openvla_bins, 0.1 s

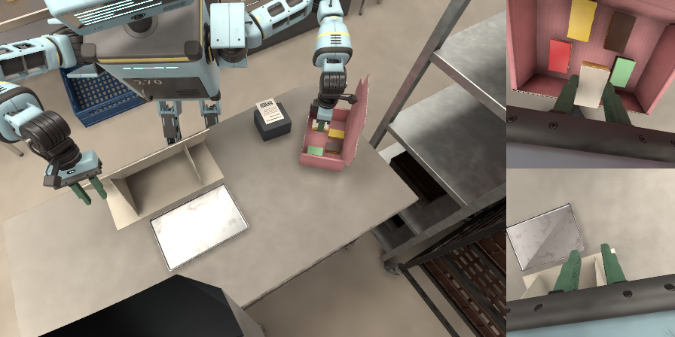R -415 74 777, 17 75 64, -92 36 -17, 30. L 254 -166 1110, 3 48 88, -22 86 -46, 35. Base. Camera 1010, -2 -47 -88

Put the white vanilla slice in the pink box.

128 128 128 128 128 128 70 129 136 141 128 128 128 80 128 128 128
